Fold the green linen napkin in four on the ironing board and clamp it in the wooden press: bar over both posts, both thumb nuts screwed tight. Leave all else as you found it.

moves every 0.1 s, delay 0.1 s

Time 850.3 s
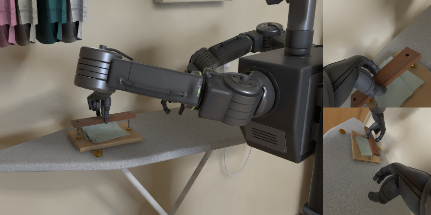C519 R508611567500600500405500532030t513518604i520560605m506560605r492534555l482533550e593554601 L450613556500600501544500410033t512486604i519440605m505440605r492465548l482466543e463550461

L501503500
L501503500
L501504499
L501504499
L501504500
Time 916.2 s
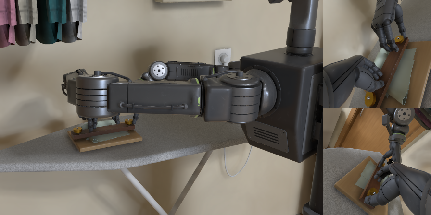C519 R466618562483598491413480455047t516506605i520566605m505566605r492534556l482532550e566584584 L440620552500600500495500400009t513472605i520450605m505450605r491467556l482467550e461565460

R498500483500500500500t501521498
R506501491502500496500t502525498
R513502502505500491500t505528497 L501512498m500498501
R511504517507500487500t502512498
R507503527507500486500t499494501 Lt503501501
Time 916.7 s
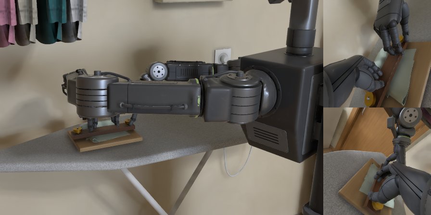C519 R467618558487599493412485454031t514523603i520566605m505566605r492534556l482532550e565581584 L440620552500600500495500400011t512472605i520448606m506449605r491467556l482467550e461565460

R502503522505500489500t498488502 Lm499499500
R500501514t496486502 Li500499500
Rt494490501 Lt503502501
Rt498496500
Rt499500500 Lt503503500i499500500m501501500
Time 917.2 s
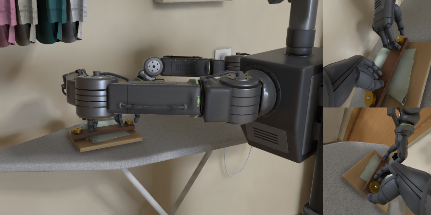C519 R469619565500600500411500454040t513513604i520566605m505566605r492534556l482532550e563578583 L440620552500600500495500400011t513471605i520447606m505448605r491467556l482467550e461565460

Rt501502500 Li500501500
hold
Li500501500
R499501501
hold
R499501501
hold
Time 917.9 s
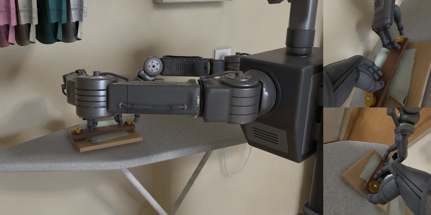C519 R469619566500600500411500454040t513513604i520566605m505566605r492534556l482532550e562578583 L440620552500600500495500400011t513473604i520449605m506450605r491467556l482467550e461565460

hold
R501499500t500503500i500497500m500497500
R502498500t500505500i500495500m500495500 Li500501500
Ri500495500 Lm499499500
R501500500t500504500i500495500m500495500 Lt504501501
Rt500504500i500495500m500495500
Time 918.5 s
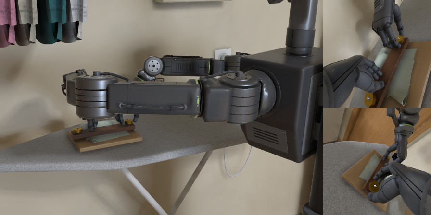C519 R469619566500600500411500454031t513517604i520561605m505561605r492534556l482532550e563578583 L440620552500600500495500400011t513473604i520449605m505450605r491467556l482467550e461565460

Rt500504500i500495500m500495500
Rt500504500i500494500m500495500 Li499502500m501500500
Rt500504500i500494500m500495500
Rt500503499i500498499m500498499
Rt501512497i499494498m500495498r500500498l500501499 Lt504501501
Rt502521493i498490497m500491496l501500498 Lt504500501i500502500
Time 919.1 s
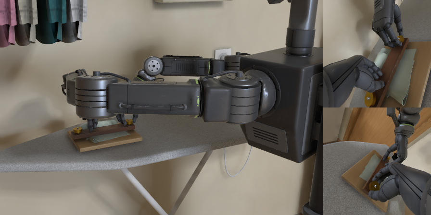C519 R469619565500600500411500454022t513521605i520556606m505556606r492534556l482532550e563578583 L440620552500600500495500400011t512473604i520449606m506449605r491467556l482467550e461565460

R501500501500503500500t502523492i498489496m500489495r500500497
R501500501500516500500t502523492i498488496m499488495l501500498
R500500501500532500500r500500498l500500498
R500500500500544500500i498488496r500500498e507484509
R500500501500549500500m500488495r500500498l500500498
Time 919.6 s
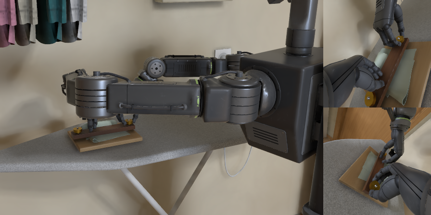C519 R469619566501600500402501480019t513523604i520555605m504556605r492534552l482533547e565575585 L440620552500600500495500400010t513472605i520449606m506449605r491467556l482467550e461565460

R500500500500551500500
R500500501500551501500r500500498l500501498
R500500501500552501500
R501500501500552501500e480490480 Li499503499
R500500500500552501500r500501498l500501499e474486473 Lt503501500
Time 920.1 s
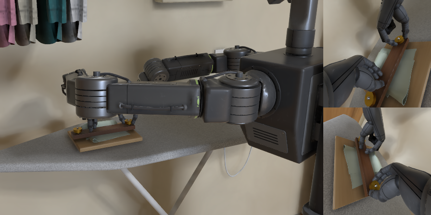C519 R469619566501600500410501543019t513523604i520555605m505556605r492534550l482534544e562572583 L440620552500600500495500400010t513472605i520449606m506449605r491467556l482467550e461565460

R500500500500552500500e473483468
R501501500500552500500e469472459 Li500500499e500507501
R501500500500549500500e468464452 Li501498500
R501499501501536500500e476470460 Lt503502501
Rr500501499l500501499
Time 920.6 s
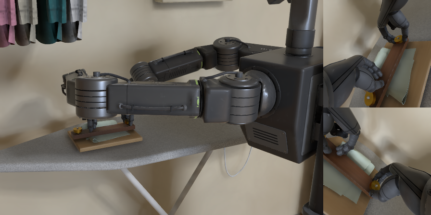C519 R469619565500600499459501591019t513523604i520555605m505556605r492535548l482534543e551563570 L440620552500600499495499400009t513471604i520451605m506449605r491467556l482467550e461565460

hold
R501500501500503500500 Lt502503501m499500501
Li500499501
Li500498501
hold
Rt501512497i499494499m500494498
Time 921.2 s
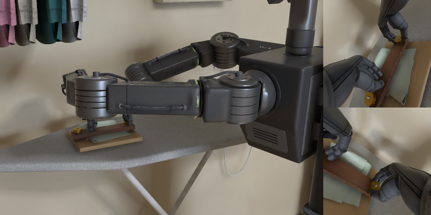C519 R469619566500600500471500596020t513523604i520555605m505556605r492535547l482535543e548558564 L440620552500600500495500400009t513472604i520451605m505450605r491467556l482467550e461565460

Rt500499500i500499500m500499500
Ri500501500m500501500 Lt502503502i500497501
Rt500499500i500502500m500502500 Lm501499501
Rt500499500i500502500m500502500 Li500496501
Rt500498500i500503500m500503500 Li501497501m501499501
Rt500494500i499506500m500505500r500500502l500499503
Rr500499503 Lt502504501
Rt500496500r500498504l501498505 Lm500498500
Rr500499505l500500503 Lt502505500
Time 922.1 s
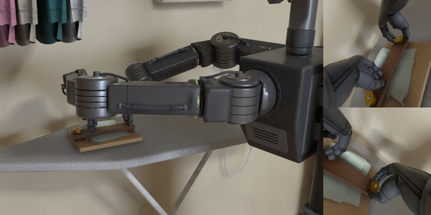C519 R469619566500600500471500596033t513517604i520562606m505562605r492535549l482534545e548558564 L440620552500600500495500400009t513471605i520449606m506450606r491467556l482467550e461565460

R500500500500490500500
R500501500500471500500r500500503l500500501e517508529 Li501498500m500498500
R501500500500454500500r500500503l501499503e526521544
R501500501499444500500e533528550
R501499502500440501500
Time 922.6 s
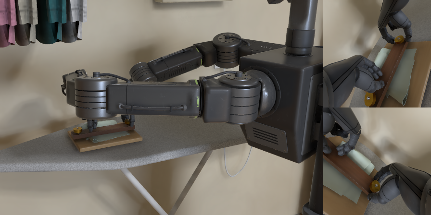C519 R469620565501600500442501581035t513515604i520563606m505563605r492534555l482533549e555563575 L440620552500600500495500400011t513472604i520450605m505449605r491467556l482467550e461565460

R501499502500438501500 Lt502503502m500499501
R501499501500437501500 Li500497501
R500499501499437501500
R500499502499438501500 Lm500500501
R499499502499438502500
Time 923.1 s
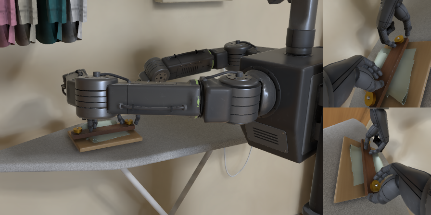C519 R470619565502600501400502507036t513515604i520563606m505563605r492534556l482533550e564569585 L440620552500600500495500400010t513471605i520449605m505448605r491467556l482467550e461565460

R499499501498448503500
R499500500498467503500 Lt502504501
Li500499500
hold
R500500500500498500500 Lm499500500
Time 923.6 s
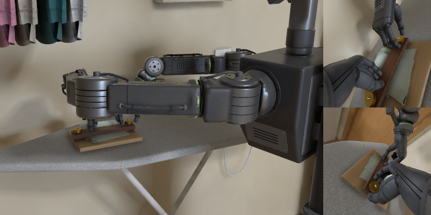C519 R469619566500600500410500456036t513515604i520563606m505563605r492534556l482533550e563575584 L440620552500600500495500400011t513472605i520448605m505449605r491467556l482467550e461565460

Li500500501
hold
Lm501500500
Rt500503500i500497500m500497500 L501512498i501500500m501500500
R500500501t500505500i500494500m500495500
R500500501500500499500m500495500 Li501500500
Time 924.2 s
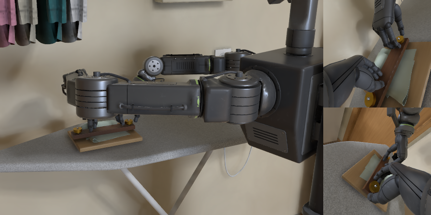C519 R469619565500600500411500454035t513515604i520563606m505563605r492534556l482533550e563575584 L440620552500600500495500400011t512473605i520449606m505449605r491467556l482467550e461565460

R500501501t500505500i500494500m500495500
Rt500504500i500494500m500495500
Rt500504500i500494500m500495500
Rt500501500i500498500m500499500
Rt500510498i499495498m500496498r500500499l500500499 Lt501503501i500501500
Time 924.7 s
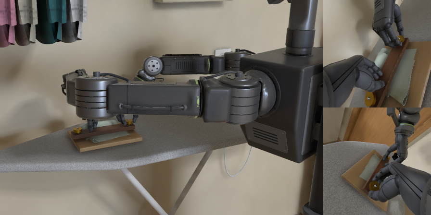C519 R469619566500600500411500454023t513521605i520556606m505556606r492534556l482533550e562575583 L440620552500600500495500400011t513472605i520449606m505449605r491467556l482467550e461565460

Rt501519494i499491496m499492496r500500497l500500498
Rt502524491i498488495m499489495
Rl500500498 Lt501502501
Ri498487496m500488495r500500498l500500498
R500500501500502500500r500500498 Lt501502500
R500500501500511500500r500500498l501500498 Li499501499
R500500501500520500500e506489507
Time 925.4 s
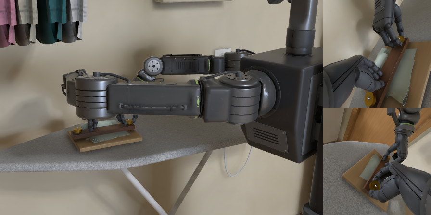C519 R469619566501600500411500455019t513523604i520555605m505555605r492534552l482533547e563575583 L440620552500600500495500400011t513472605i520449606m505449605r491467556l482467550e461565460

R500500501500527500500r499500498l500500498
R500500501500531500500
R500500501500532500500 Li500501500
R500500501500533500500r500501498l500501498 L501512498
R500500502500533500500
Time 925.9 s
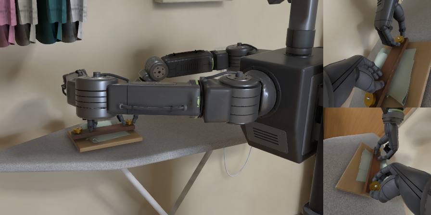C519 R469619565501600500400501492019t511523604i520554605m506555605r491534550l482533545e564570586 L440620552500600500495500400011t512472604i520449605m505449605r491467556l482467550e461565460

R500500502501533500500
R500500502501533500500t506523492r500501499l500501499
R501500502501533500500e490491490
R501500502500533500500
R501500502501531500500t509523492i498489497m499487495r500501499 Lt502501502m500501501
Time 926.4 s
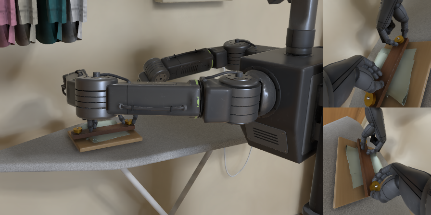C519 R469619565501600500407501536019t509523604i521553605m506556605r492535548l482535543e562566584 L440620552500600500495500400011t512472604i520449605m505449605r491467556l482467550e461565460

R501500503501523500500
hold
R501500502500506500500t512523492m498485494
Lt502503501
Rt513523492i496489496
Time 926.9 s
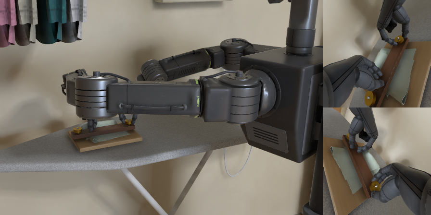C519 R469619565500600500418500557018t508524603i522553605m505556605r492536547l482535543e559565580 L440620552500600500495500400009t513471605i520450605m505450606r491467556l482467550e461565460

hold
R501500502500506499500t513523492i496488496m501488495 Lm499500500
R501501502500515499500 Lt501504501
R501501502500524499500 Li500499500
R501501502500529499500 L501512499
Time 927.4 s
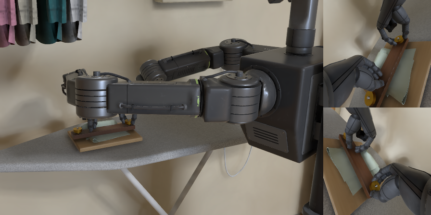C519 R469619565500600500424500564018t510524604i521553606m505556605r492536547l482535543e558565579 L440620552500600500495500400008t513471605i520450605m505450606r491467556l482467550e461565460

R501501502501526500500t513523491i496487495m499487495 Lt501504500m500499499
R501501502501517500500 Lt501505500
Lm501499500
Rt513524491m500490496
hold
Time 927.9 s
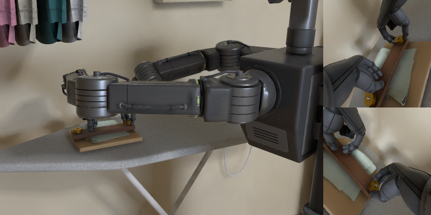C519 R470619566500600500443500582018t511523604i520554606m505553605r492536547l482535543e554565574 L440620552500600499495500400010t512472604i519450605m505449605r491467556l482467550e461565460

Lt502503502i501499501
R500500500500502500500
R500500500500508500500 L501512499
R500501500500515500500e490491485 Le500504501
R499501499500520500500e485483477
R499501500500521500500e485481475
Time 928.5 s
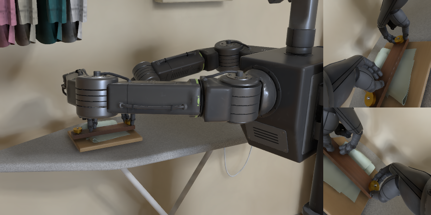C519 R470619566500600500450500587018t510523604i520554606m506554605r492536547l482535543e553565572 L440620552500600500495500400010t513472604i520450605m505449605r491467556l482467550e461565460

R499500500500516500500 Li500498501
hold
hold
hold
Li501497501
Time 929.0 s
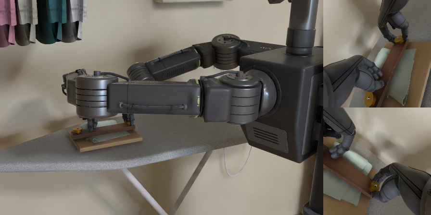C519 R469619566500600500465500594018t507523604i520554605m506554605r492536547l482535543e549560566 L440620552500600500495500400010t512472605i520451605m505449605r491467556l482467550e461565460

R500500501500500500500t517524491i497486495m498488495 L501513498
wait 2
Li500496501
hold
Rt514521493i498488496m500491496
Rt506509498i499495498m500496498
Rt500499500i500501500m500501500
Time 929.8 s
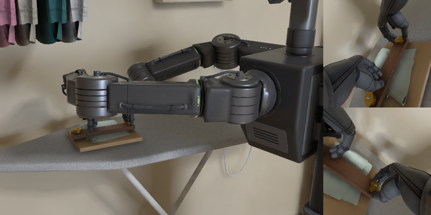C519 R469619566500600501464500593018t508523604i520554605m505554605r492536547l482535543e549560567 L440620552500600500495500400010t512472604i520450605m505449605r491467556l482467550e461565460

hold
Rt501498500i499502500m500502500 Li501496500
R500501500t502498500i500502500m500502500
Rt502496500i500505500m500505500
Rt504491500i500510500m500508500r500498502l500499501
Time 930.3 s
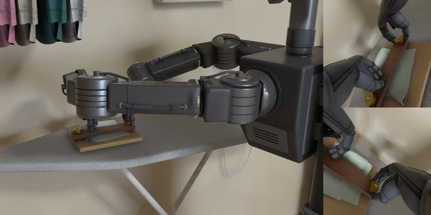C519 R469619566500600501464500593024t507520604i520557605m505557605r492536547l482535543e549560566 L440620552500600500495500400010t513471604i520448605m505449605r491467556l482467550e461565460

Rt504493501i500508500r500498505l500498505 Lt502505501i500498501
Rt504496501r500499504l500499504 Li500499501
Ri500501500r500500503
Rr500501503l501499502 Li500499501
Rt501501500l501499503
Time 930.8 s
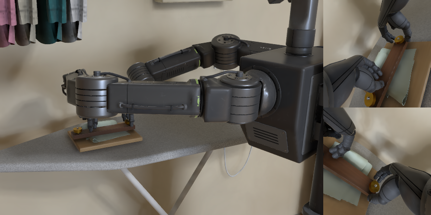C519 R469619566500600500465500594039t512513605i520565606m505564605r492534552l482533547e549560566 L440620552500600500495500400011t512473604i520449605m505449605r491467556l482467550e461565460

Rr500500503
R500499501
R500492501
R500482501r500499501e501486499
R500476500e500480497 Lt503503501
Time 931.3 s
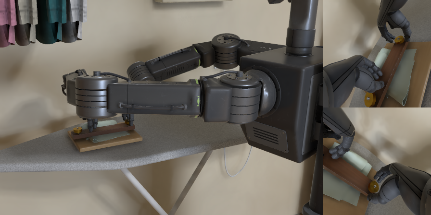C519 R469617566500600500465500594038t512514605i520565606m505564605r492534555l482533550e549559566 L440620552500600500495500400011t512473604i520449605m505449605r491467556l482467550e461565460

R500475500e501477496
R500481500
Li500499500
Lt503502501
hold
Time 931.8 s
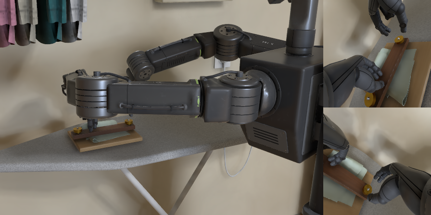C519 R469610566500600501465500594038t512514605i520565606m505564605r492533555l482533550e550553566 L440620552500600500495500400011t512473604i520449605m505449605r491467556l482467550e461565460

Lt503502502
hold
R503499500500499500500t500496500i500504500m500505500 L501509498t503508502i500494501m500494500
R512497498500496500500t500494500i500505500m500506500 L501499499t502516501i500487500m500489500
R525494496500493500500 L503485498t502526500i501481499m500484500
R540490492499489500500 L507466493t502532499i500478499m500485500
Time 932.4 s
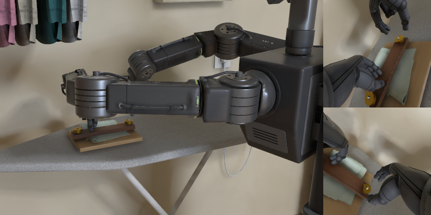C519 R471610565500600501462499593046t512510605i520569606m505569605r492533555l482533550e550552567 L440620552501600499495499400021t514476605i520442606m506442605r491467556l482467550e461565460

R552486488500485500500e536464532 L515454485t500519498i500488499
R561484486500483500500e540450524 L528459471t498502499i499498500
R564485485500482499500e543442514 L537472460t498494500
R565486486499482499500e545448512 L542483453t498493500i500503501
R564487487499483498500e546460514 L543489451
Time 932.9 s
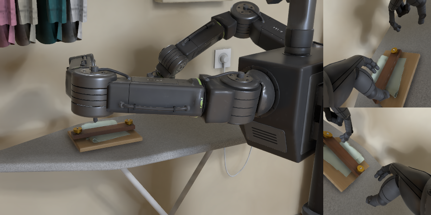C519 R492604561498600501443498582050t512508605i520570606m505570605r492533555l482533550e565536578 L448606542500600500495500400054t513495604i520428605m506429605r491467556l482467550e462559449

R561487488499483498500e546472517 L544491452
R555488489499485498500 L541492457
R545490490499487499500 L534494465
R532493493499491499500 L524496475
R519496496 L514498485
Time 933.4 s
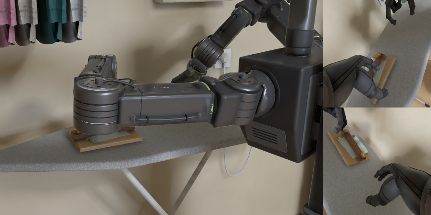C519 R513600556499600500427499568050t512508605i520570606m505570605r492533555l482533550e582523584 L464602525500600500495500400050t513492604i520429606m506429605r491467556l482467550e467560429

hold
hold
hold
hold
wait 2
R502499499
